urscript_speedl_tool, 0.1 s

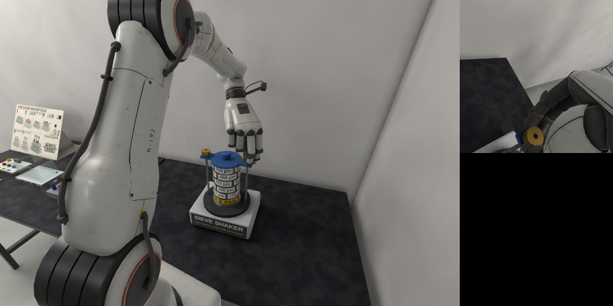R 62 368 617, 0 100 0, 26 0 -96, 21, tips 22 44 176, 34 86 178, 8 88 179, -14 60 80, -31 59 72. Base. Camera 671, 0 50 87, 100 0 0

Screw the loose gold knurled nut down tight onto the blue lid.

speedl(in_tool([-0.001, 0.009, -0.008, 0.06, 0.02, 2.08]), a=5)
rq_move(242)
set_thumb([0.000, -0.010, 0.010])
set_index([0.000, 0.000, 0.000])
set_middle([0.000, 0.000, 0.000])
set_ring([0.000, 0.000, 0.000])
set_little([0.000, 0.000, 0.000])
set_base([0.000, 0.000, 0.00])
